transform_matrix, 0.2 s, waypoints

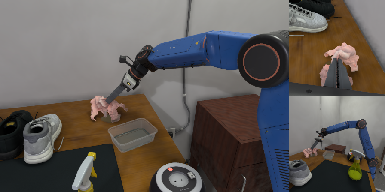R 682 -812 90, 63 -22 -74, -34 -94 -1, 3. Camera 772 84 562, -25 -86 -45, -96 27 1
matrix: 0.695 -0.337 0.635 0.682 -0.256 -0.941 -0.219 -0.812 0.671 -0.010 -0.741 0.090; gripper: 0.003

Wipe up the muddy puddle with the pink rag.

matrix: 0.696 -0.340 0.633 0.678 -0.257 -0.940 -0.223 -0.814 0.671 -0.007 -0.741 0.045; gripper: 0.005
